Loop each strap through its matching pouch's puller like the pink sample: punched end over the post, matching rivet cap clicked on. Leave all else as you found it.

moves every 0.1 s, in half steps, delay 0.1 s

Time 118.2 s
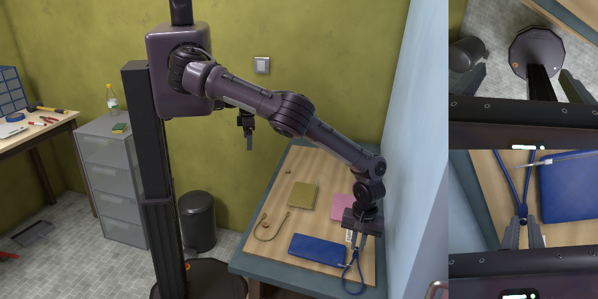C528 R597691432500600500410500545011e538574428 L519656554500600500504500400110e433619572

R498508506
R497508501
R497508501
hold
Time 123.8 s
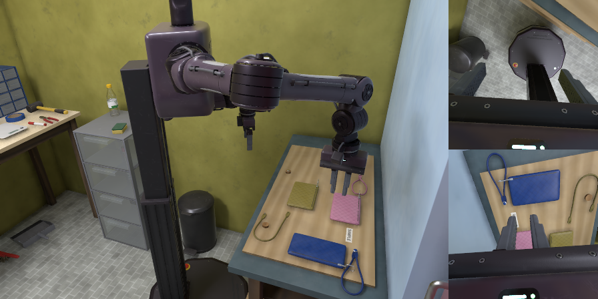C528 R575635430500600500411500545019e513545396 L519656554500600500504500400110e433619572

B501507477
B503511462
B504515449
B505519439
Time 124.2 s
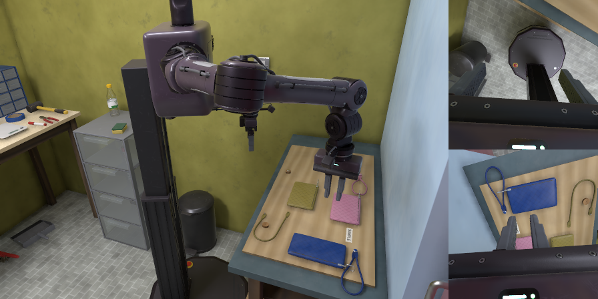C528 R566635422500600500416500554019e501544395 L524656551500600500493500400110e440619578

B505520433
B505520432
B505519436
B504517442
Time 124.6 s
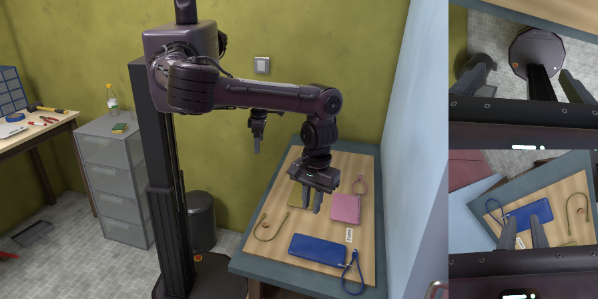C528 R547635410500600500429500570019e478545397 L532656545500600500473500404110e456619588

B503514453
B503510467
B502505482
hold
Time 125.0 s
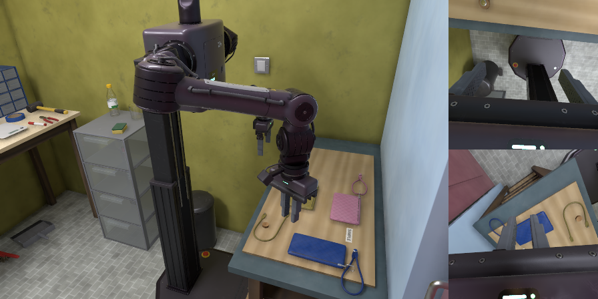C528 R536635405500600500437500578019e466545399 L536656540500600500463500407110e465619592

hold
hold
hold
hold
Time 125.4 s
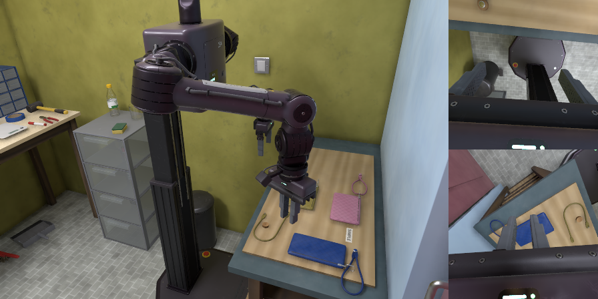C528 R536635405500600500437500578019e466545399 L536656540500600500463500407110e465619592

hold
hold
hold
hold
hold
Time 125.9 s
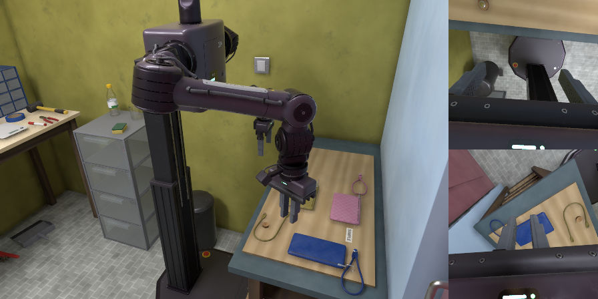C528 R536635405500600500437500577019e466545399 L536656540500600500463500407110e465619592

L501500498
L506502489497504497500
L511502474494506494500
L517504457490510492500
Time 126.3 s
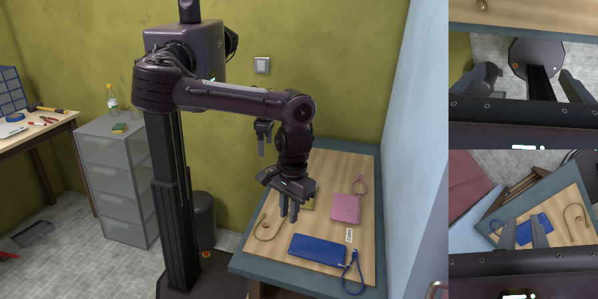C528 R536635405500600500437500578019e466545399 L537657538501600499461499408110e466620592

L523504442486514491500e525514477
L526502426483516488500e531516473
L527500412482520485500e540518472
L526496397478524484500e549520470
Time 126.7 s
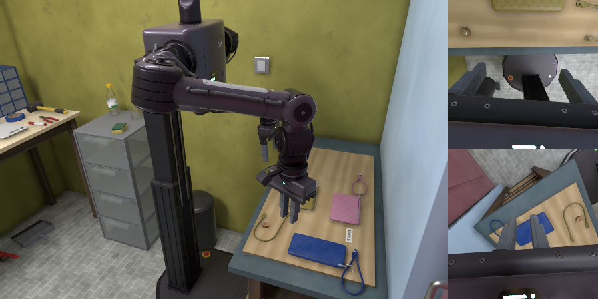C528 R536635405500600500437500577019e466544399 L542657523509599488451494413110e474623587

L522490383474528482500e554518468
L517486373474532482500e559516464
L507480365472536484500e567514460
L495476358470540483500e570510457
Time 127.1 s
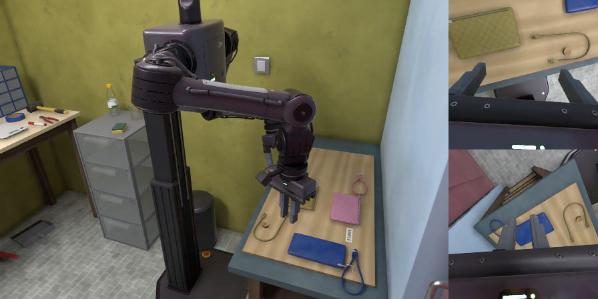C528 R536635405500600500437500577019e466544399 L547655496516593468431487428110e487627580

L480474357472544484500e575506456
L468474363473546486500e578500453
L453476373474550489500e581492452
L442478388478554490500e585484452
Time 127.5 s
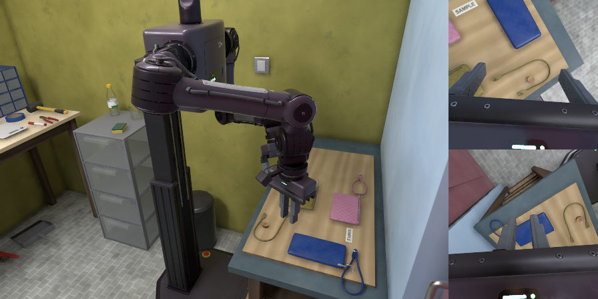C528 R536635405500600500437500578019e465545399 L542650465511583445410484459110e504627571

L433470408482556485500e589478457
L423464430484558479500e591472464
L419472452489560477500e592464469
L423490477495560477500e591456471
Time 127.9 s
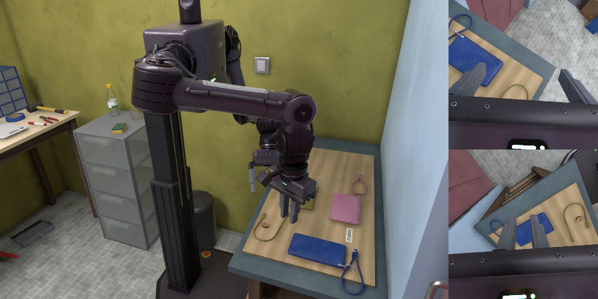C528 R536635405500600500437500577019e465545399 L527644445494575434400494502110e524621563

L433510498501558479500e586450473
L448530516510550484500e580444473
L463548527519540490500e573438468
L481558536524530492500e563436465
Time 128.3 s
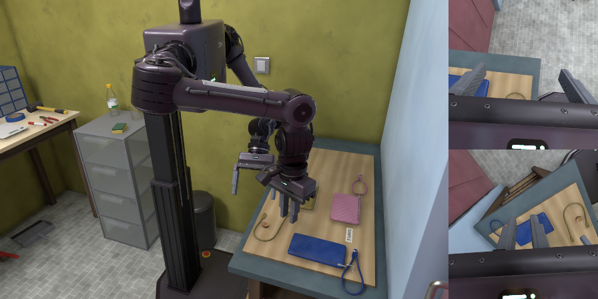C528 R536635405500600500437500578019e465544399 L514649445480579443409507541110e541609557

L503560546527520490500e555436464
L526558554529514489500e549434469
L545554558532510488500e542434470
L561548562532506488500e535436472
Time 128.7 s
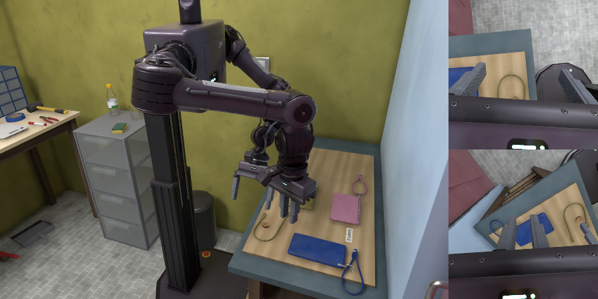C528 R536635405500600500437500577019e465545399 L516662455480591464417503555110e552595551

L570538561530500487500e530438476
L575526558526496486500e524442479
L574518556524496485500e519448481
L571512551522494486500e514454484
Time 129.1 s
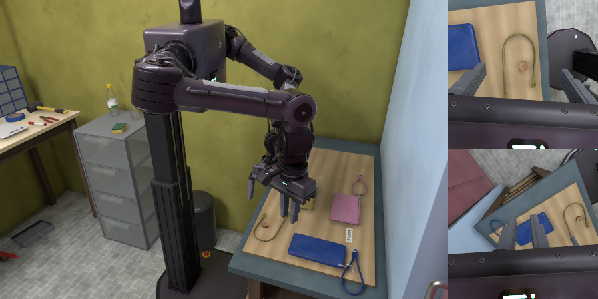C528 R536635405500600500437500578019e465545399 L533670468489598485416499555110e558583547

L566504542517494489500e511460487
L555500536514494490500e507468487
L544498530512494491500e504476489
L531498521508496494500e501484492
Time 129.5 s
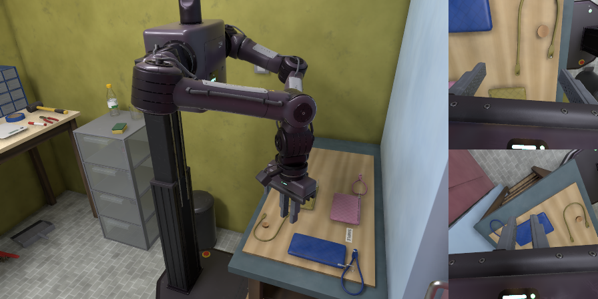C528 R536635405500600500437500577019e465545399 L546672476498600497414500551110e561575546

L517498512503498497500e500492494
hold
L499498504
hold
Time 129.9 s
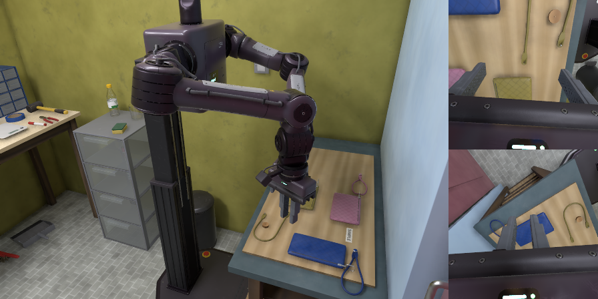C528 R536635405500600500437500577019e465545399 L550671478500600500413500549110e561574546

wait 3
L496498505
L496496505
hold
hold
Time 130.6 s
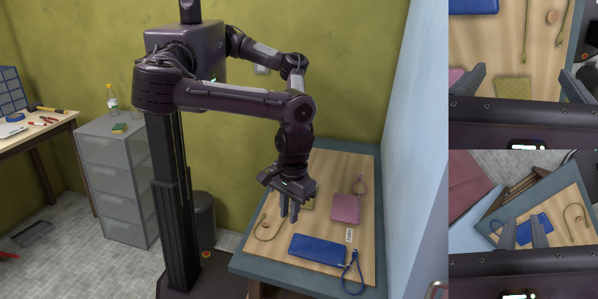C528 R536635405500600500437500578019e465545399 L550671478500600500413500549110e561574546

hold
L498518506500500500460
L498540506500500500460
L500556506500500500460
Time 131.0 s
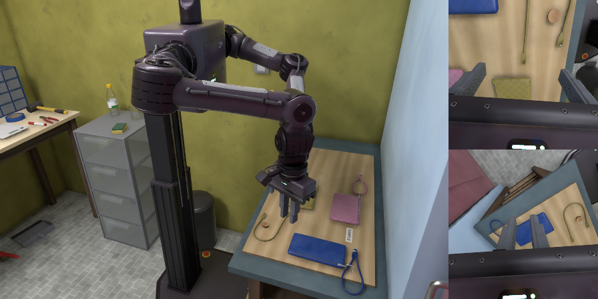C528 R536635405500600500437500577019e465545399 L549676479500600500413500549110e560576545

L499562508
L498552506
L498534506500500500460
L499514504500498500460
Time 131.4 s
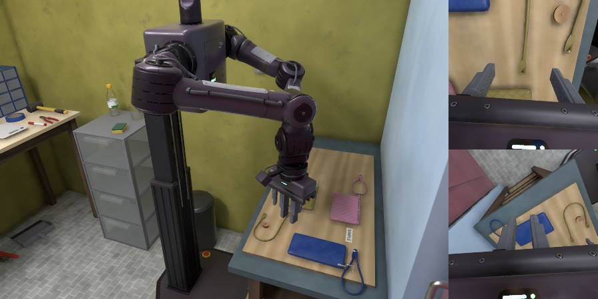C528 R536635405500600500437500577019e465545399 L550687479500600501413499549069e557582544

L499502504498500499460
L499498504498500499471
hold
hold
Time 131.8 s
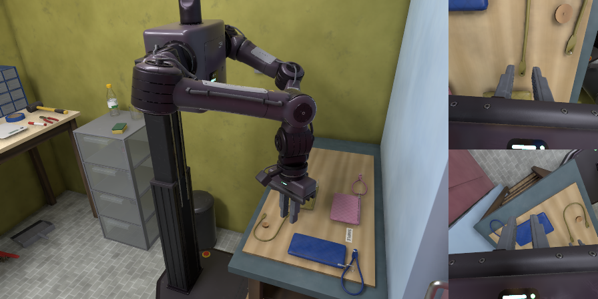C528 R536635405500600500437500577019e465545399 L550688479500600500413500549025e557582545

hold
L499516502
L499530502
L497530503
L497524501
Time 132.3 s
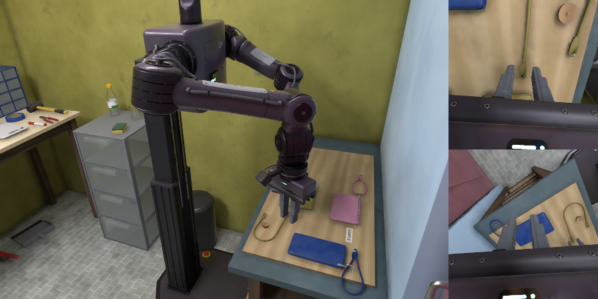C528 R536635405500600500437500577019e465545399 L550692479500600500413500549025e555585543

L499520502
L499518504
hold
hold
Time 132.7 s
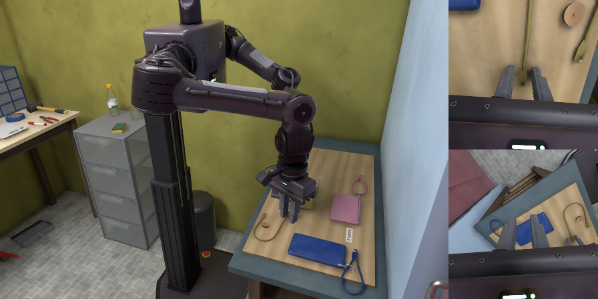C528 R536635405500600500437500578019e465545399 L550697479500600500413500549025e553587543

L499500502
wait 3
L499504504
L499506504
L499498504
hold
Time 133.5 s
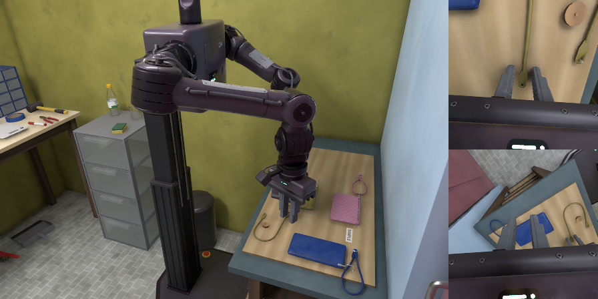C528 R536635405500600500437500577019e465545399 L550697479500600500413500549025e553587542

hold
hold
hold
hold
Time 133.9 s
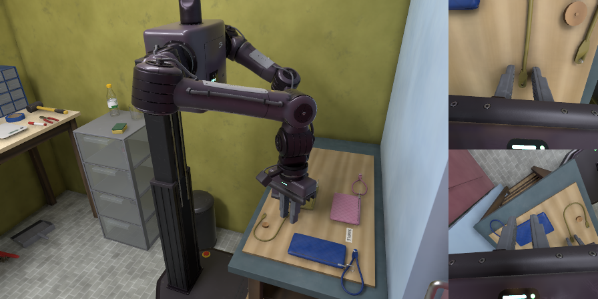C528 R536635405500600500437500577019e465545399 L550697479500600500413500549025e554587543

hold
L499498502501500498475
hold
hold
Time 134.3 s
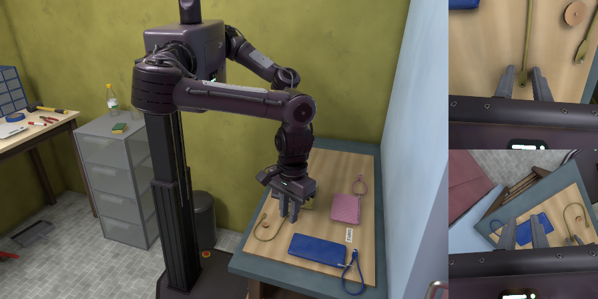C528 R536635405500600500437500578019e465545399 L550696479500600500413500549025e553587542

hold
hold
hold
hold
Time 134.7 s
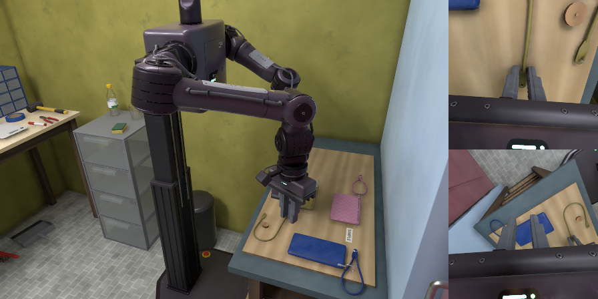C528 R536635405500600500437500577019e465545399 L550696479501600500413500549012e553587542

hold
L497476503500502500500
L494452504499506502500
L489428507499524502500
L481412512500542500500
